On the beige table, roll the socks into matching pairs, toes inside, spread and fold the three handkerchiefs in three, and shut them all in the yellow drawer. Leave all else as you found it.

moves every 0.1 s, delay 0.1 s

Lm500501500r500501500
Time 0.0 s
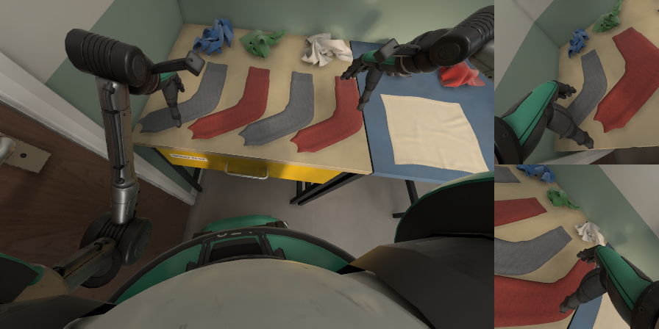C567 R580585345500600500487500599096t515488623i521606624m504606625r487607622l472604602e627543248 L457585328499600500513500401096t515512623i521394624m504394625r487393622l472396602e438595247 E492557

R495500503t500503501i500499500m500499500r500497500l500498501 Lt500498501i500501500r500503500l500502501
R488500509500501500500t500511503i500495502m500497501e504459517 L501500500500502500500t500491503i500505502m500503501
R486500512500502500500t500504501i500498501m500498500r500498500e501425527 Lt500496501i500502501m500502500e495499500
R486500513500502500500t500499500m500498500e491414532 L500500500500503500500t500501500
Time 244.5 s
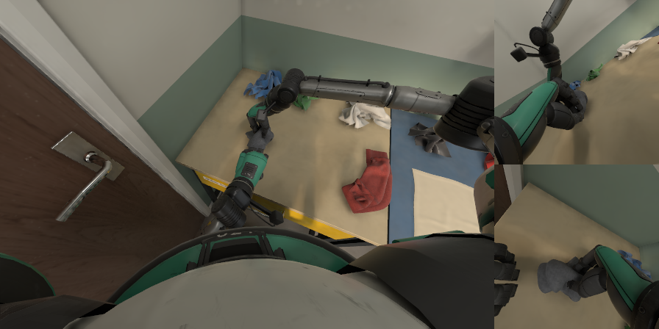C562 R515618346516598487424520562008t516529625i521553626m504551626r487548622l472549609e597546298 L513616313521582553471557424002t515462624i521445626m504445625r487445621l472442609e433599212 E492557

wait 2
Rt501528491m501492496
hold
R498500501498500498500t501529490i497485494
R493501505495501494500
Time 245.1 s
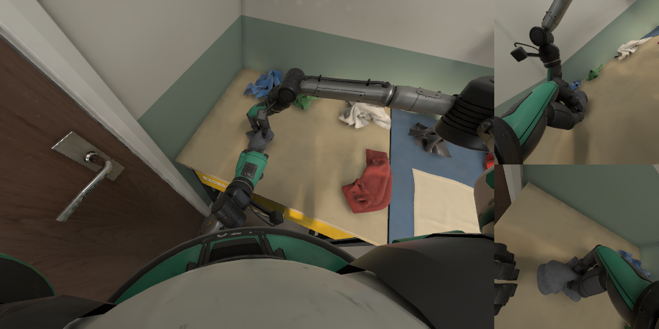C562 R515618347516598487424521562008t516528626i522551626m505551626r487548622l472549609e598546298 L513616313521582553471557424002t515462624i521445626m504445625r487445621l472442609e433599212 E492557

R488501509492501490500
R486502511491501488500
R487502510491502488500
R488503509491502489500
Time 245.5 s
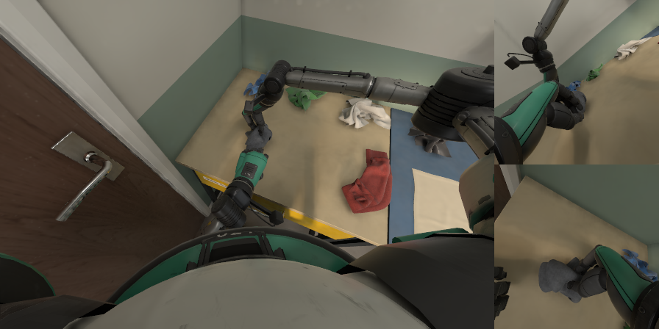C562 R511619349527594477428535560008t515528626i518552626m505551626r487547622l472549609e587546304 L513616313521582553471557424002t515462624i521445626m504445625r487445621l472442609e433599212 E492557

R489503509491502489500
R490504509491501489500
R490505508491501489500
R490507508492501490500
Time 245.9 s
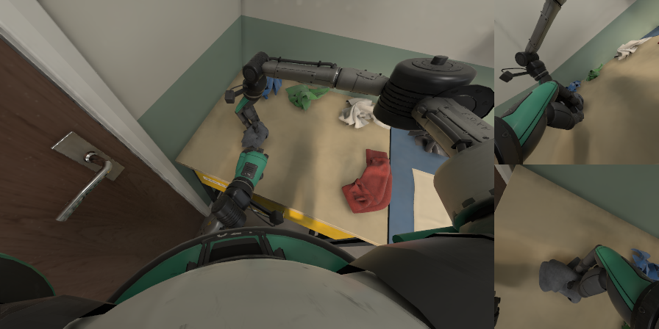C562 R507620352540585465436553556008t515528626i518551626m505550626r487547622l472549609e571547309 L513616313521582553471557424002t515462624i521445626m504445625r487445621l472442609e433599212 E492557

R490509508492502490500
R491511508492502490500
R493509505493501492500
R496505503496500495500
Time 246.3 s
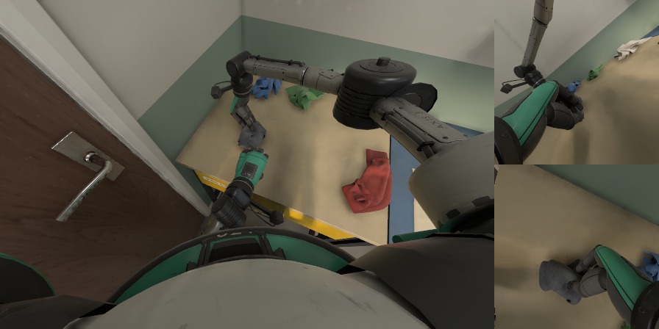C562 R504623355550573453446568549008t515528626i518551626m505550626r487547622l472549609e552548310 L513616313521582553471557424002t515462624i521445626m504445625r487445621l472442609e433599212 E492557

hold
R501500500
R501500500501500500500
hold
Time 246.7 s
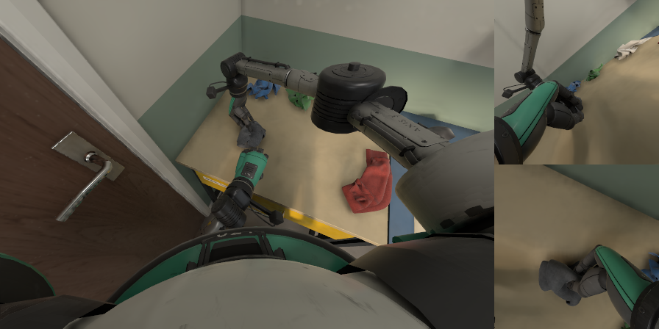C562 R503624355553569451449572547008t515528626i518551626m505550625r487547622l472549609e544549309 L513616313521582553471557424002t515462624i521445626m504445625r487445621l472442609e433599212 E492557

hold
hold
hold
L493500520500498500500
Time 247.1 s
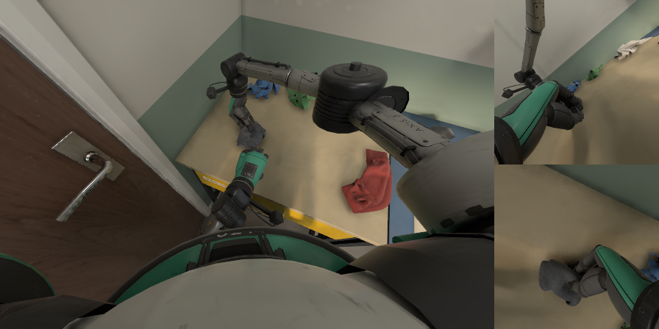C562 R503624355553569451449572547008t515528626i518551626m505550626r487547622l472549609e545549309 L513616313521582553471557424002t515462624i521445626m504445625r487445621l472442609e433599212 E492557

L486501541500495500500
R500500500 L483502550500493500500
L486502544500493500500e507502528
L489502534500494500500e504500526
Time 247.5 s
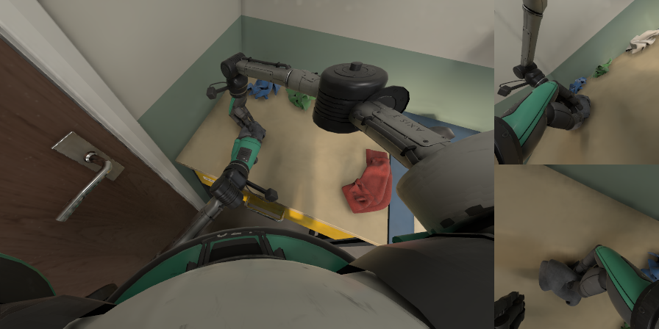C562 R503624355553570451449572547008t515528626i518551626m505550625r487547622l472549609e545549309 L508617328517582555476557422002t515462624i521445626m504445625r487445621l472442609e435600220 E492557

L492502525500494500500e501499522
L495505517e501500515
L498507512e502500509
L499511508e502500505
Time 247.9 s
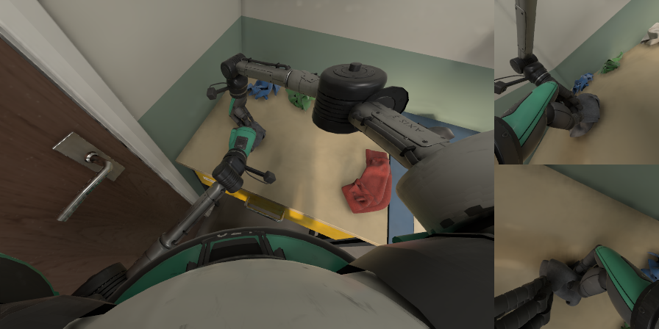C562 R503624355553570451449572547008t515528626i518551626m505550625r487547622l472549609e545549309 L505619339514582556481557420002t515462624i521445626m504445625r487445621l472442609e436601229 E492557

L499513506
L499516504
L500516503
L500511501
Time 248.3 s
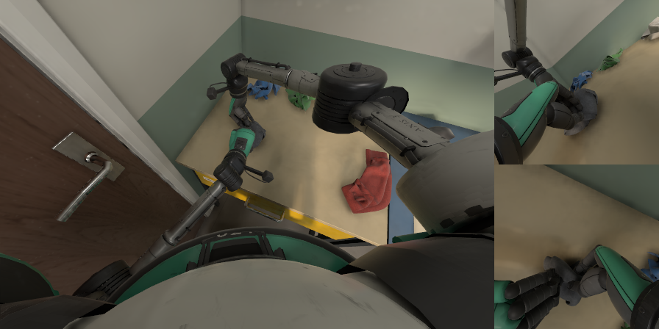C562 R503624355553570451449572547008t515528626i518551626m505550625r487547622l472549609e545549309 L504624341513582556481557420002t515462624i521445626m504445625r487445621l472442609e437601231 E492557

Lm500499500
hold
hold
Lm500499501
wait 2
R500499500501500502500t502524493i502490496m500497498r500502500l500503500
R500499499503500504500t501517496i502498498m499501499r500506500l500504500
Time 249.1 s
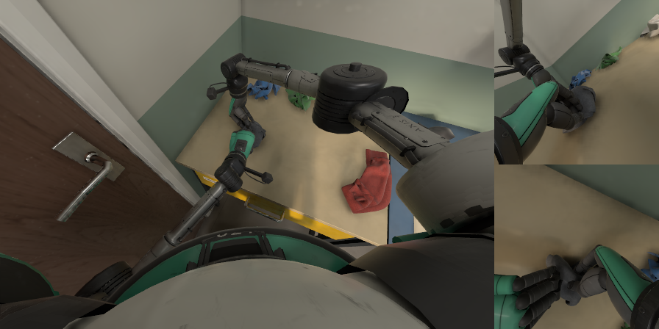C562 R503624355553570451449572547008t515528626i518551626m505550625r487547622l472549609e545549309 L504626341513582556481557420002t515462624i521445626m504444625r487444621l472442609e438601230 E492557

R501499499504501505500t500506498i502508500m499510500r499515502l500513500
R501499499504500505500t500511498i501505500m500504500r500507500l500506500 L501500500
R500499500504500505500t500506498i501511499m500508499r501507499l499509500
R499499500504500504500t500507498i500503497m500503499r501501499l500503500
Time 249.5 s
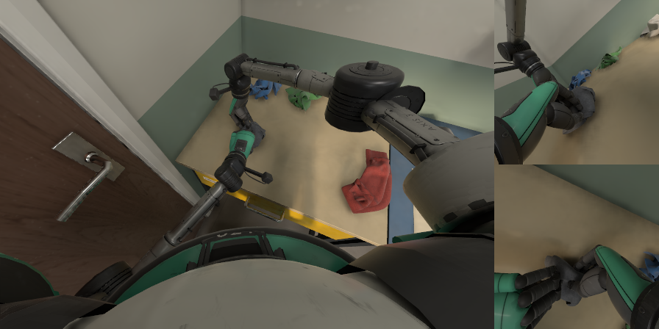C562 R503624355548575455445566551013t515530625i521559627m504558626r487559623l472559609e552549310 L504626341513582556481557420002t515462624i521445626m504444626r487444621l472442609e438601230 E492557

R499499500504500504500t499500498i500507496m500509499r500507500l500507500
R500499500505500505500t499501499i499502497m500505500r500503500l501503500
R500499500505500505500t499494499i499507498m501509499r500508500l501508500e516496501 Lm500501500
R500499501505500505500t500494500i499506500m501507500
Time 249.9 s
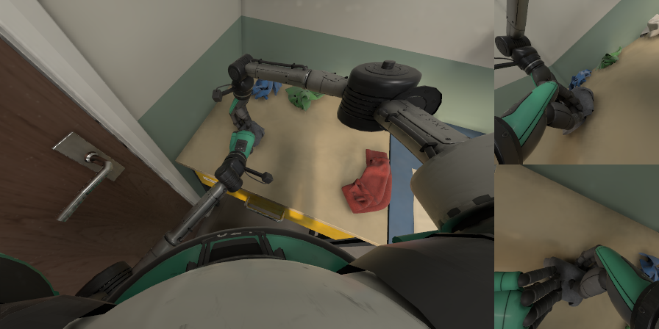C562 R503624356544580460441559555020t515532624i521567623m504566625r487563622l472565609e559549310 L505626341513582556481557420002t515462624i521445626m504444626r487444621l472442609e438601230 E492557

R498498502506500507500t500490499i500508500m500508499r500507500l500508500
R497498502508501510500t500491500i500504502m500503501r500505500l500506500
R495497503509501511500t500494500i500500502m499499501
R494496504510500511500t501504501i500501502m500500501r500501500l500500499
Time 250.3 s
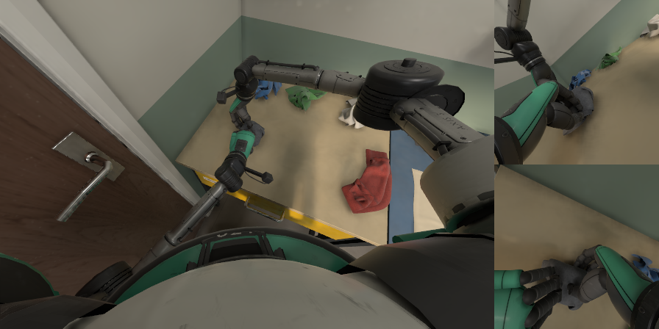C562 R502624357535588467436548560038t515522623i521575623m504575624r488571622l473573610e566548310 L505626341514582556481557420002t515462624i521445626m504445626r487444621l472442609e438601230 E492557

R494495504510500511500t501512499i500498500m500499499l500499500
R496495503510500511500t501514498i500498500m500499499l500499500
R499494501508500509500t500506499m500499500r500501500l500501500
R501493499507501508500t500494501i500501501m500501501r500503500l500503500
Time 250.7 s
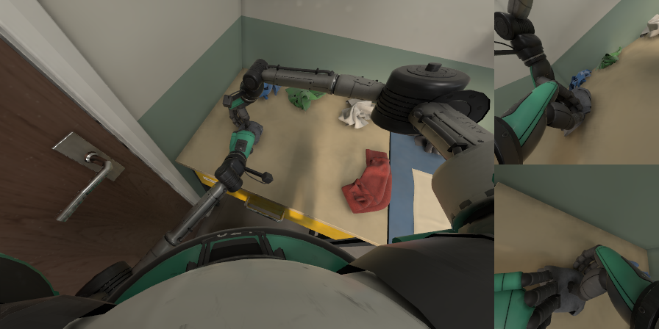C562 R499622359521596480430529566029t515530623i520574625m504573624r488572622l473573609e575549308 L505626341514582556481557420002t515462624i521445626m504445626r487444621l472442609e438601230 E492557

R501490498507501507500t500485502i501505501m500505501r500506500l500507500
R502488498506501507500t500490501i501501500m500501500r500502500l500502500
R503485497506501507500t500489501i500505500m500505500r500506500l500506500
R504483497506502507500t500497500i500500499m500501500r500501500l500501500
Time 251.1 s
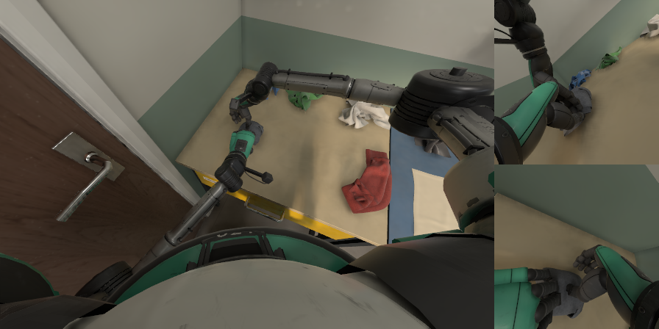C562 R499619359511599490429515568041t515520624i521576626m504576625r488576622l473578609e582549305 L505626341513582556481557420002t515462624i521445626m504445626r487444621l472442609e438601230 E492557

R505482496506502507500t500493500i500506500m500506500r500506500l500506500
R506483495506501506500t500494500i500505500m500505500r500505500l500505500
R505489496t500495500m500505500e513494495
R502495498
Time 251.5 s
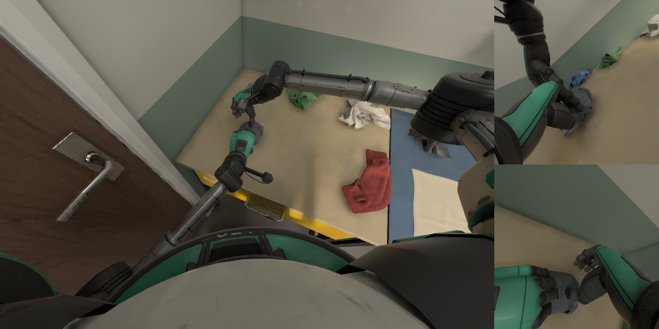C562 R501612358501600499429502571053t515513624i521581625m504581625r488581622l472584609e591548302 L505626341514582556481557420002t515462624i521445626m504445626r487444621l472442609e438601230 E492557

hold
R499500501500500500500
hold
R500500500
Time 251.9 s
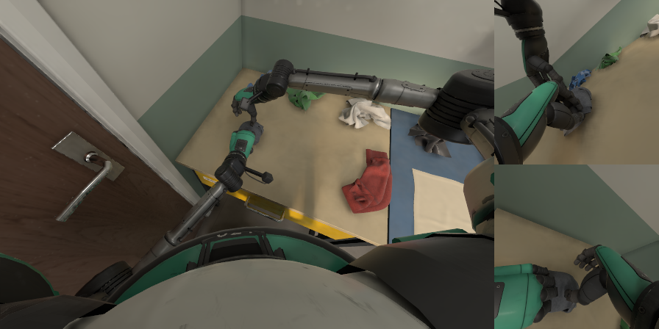C562 R501611358500600500429500571057t515511624i521582626m504583625r487583622l472586609e592546301 L505626341513582556481557420002t515462624i521445626m504445626r487444621l472442609e438601230 E492557

hold
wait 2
R500501500
hold
R500500500
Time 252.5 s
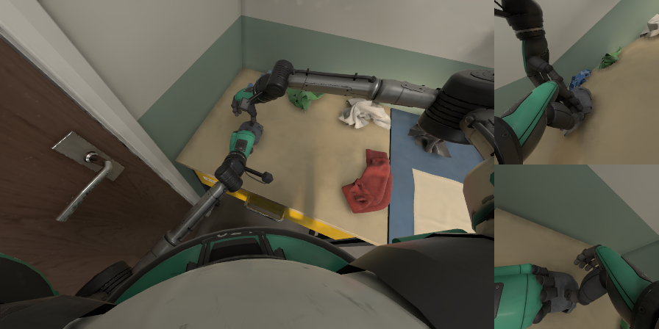C562 R501611358500600500429500571057t515511624i521582626m504583625r487583622l472586609e592546301 L505626341513582556481557420002t515462624i521445626m504445626r487444621l472442609e438601230 E492557

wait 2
R505495497501501501500 L500493499
R511490494502502502500 L499485498
R515488492502503503500 L499481496
R515489492502503503500 L499482493
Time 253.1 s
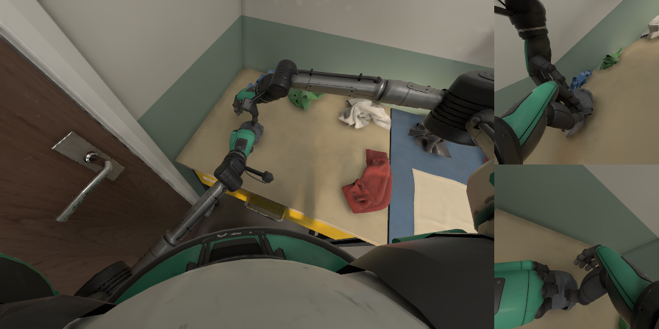C562 R503609357499600502430498572057t515511624i521582626m504583625r487583622l472586609e595546300 L505624341514582556481557420002t515462624i521445626m504445626r487444621l472442609e437601230 E492557

R515491491502503502500 L500483488
R515492491502504501500 L500484483
R517493490501505501500 L502484476
R518493490501505501500 L504485469e496499480
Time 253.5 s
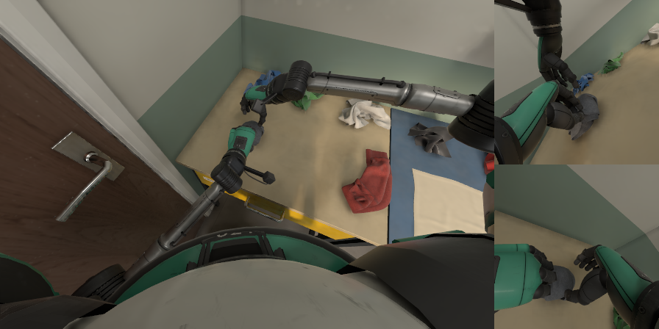C562 R509605353496600505434494575057t515511624i521582626m504583625r487583622l472586609e602545295 L504617336514582556481557420002t515462624i521445626m504445626r487444621l472442609e435601228 E492557

R519494489501505501500 L507486461e497498474
R518495489501504501500 L508487459500499500500e498497471
R512497493 L505492472e500498480
R504499498500501500500
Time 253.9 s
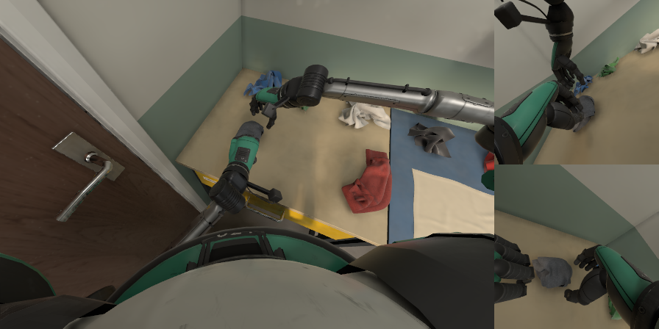C562 R516603349495600507439491579057t515511624i521582626m504583625r487583622l472586609e609543289 L507611322514582556481557420002t515462624i521445626m504445626r487444621l472442609e434600218 E492557

L500500500
L500500501
R500500500
hold
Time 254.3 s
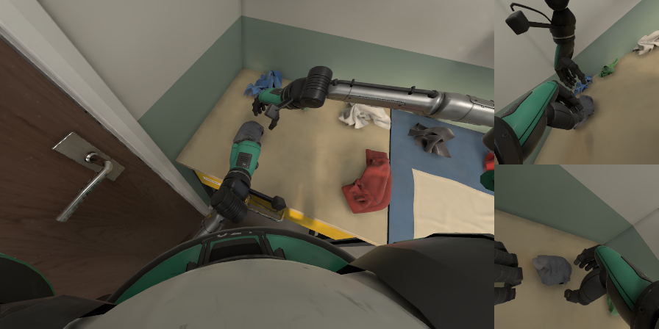C562 R517603349495600507440491580057t515511624i521582626m504583625r487583622l472586609e610543288 L507610319513582556482557420002t515462624i521445626m504445626r487444621l472442609e434600216 E492557

R501499498
L500500499
R500499500
hold
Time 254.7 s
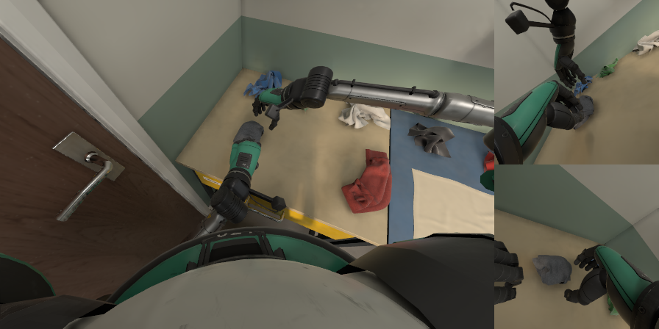C562 R518603349495600507440491580057t515511624i521582626m504583625r487583622l472586609e610543288 L507610319513582556482557420002t515462624i521445626m504445626r487444621l472442609e434600216 E492557

hold
E493498
E473494
E442487
E408480
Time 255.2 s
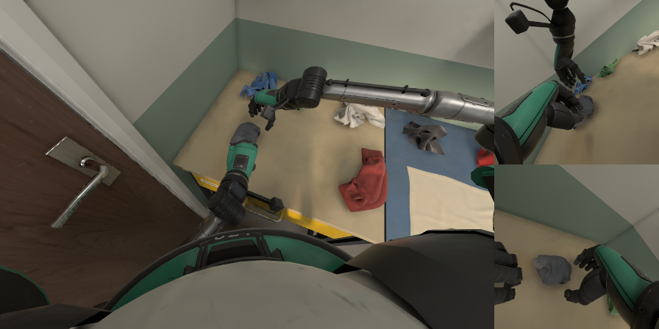C561 R512603349495600507436491577057t515511624i521582626m504583625r487583622l472586609e607543293 L503611319510582556486557419002t515462624i521445626m504445626r487444621l472442609e435600212 E490557

E377473
E355469
E344466
E346467
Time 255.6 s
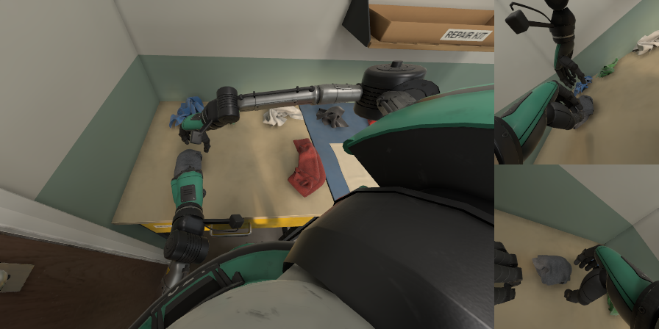C554 R456605338492600503408491537057t515511624i521582626m504583625r487583622l472586609e566545334 L462613307483582555525557422002t515462624i521445626m504445626r487444621l472442609e452602181 E461551

E359469
E384475
E417482
hold
